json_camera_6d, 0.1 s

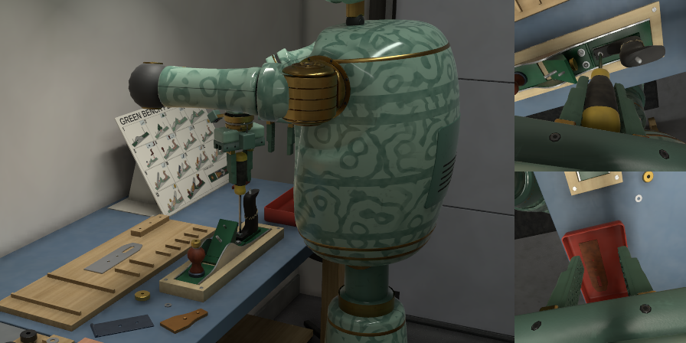R 60 -59 1950, -2 96 29, -89 -14 43, 42. L -40 13 1787, 1 95 30, 85 -16 50, 29. Base. Camera 1616, 0 -95 -30
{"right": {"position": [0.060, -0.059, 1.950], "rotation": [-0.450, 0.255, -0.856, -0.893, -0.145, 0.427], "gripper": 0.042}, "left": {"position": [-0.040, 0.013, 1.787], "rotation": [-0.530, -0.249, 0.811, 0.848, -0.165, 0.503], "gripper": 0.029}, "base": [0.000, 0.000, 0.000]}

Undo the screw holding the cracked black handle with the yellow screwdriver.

{"right": {"position": [0.059, -0.059, 1.951], "rotation": [-0.451, 0.254, -0.856, -0.892, -0.147, 0.427], "gripper": 0.042}, "left": {"position": [-0.040, 0.014, 1.789], "rotation": [-0.885, -0.136, 0.445, 0.465, -0.268, 0.844], "gripper": 0.019}, "base": [0.000, 0.000, 0.000]}
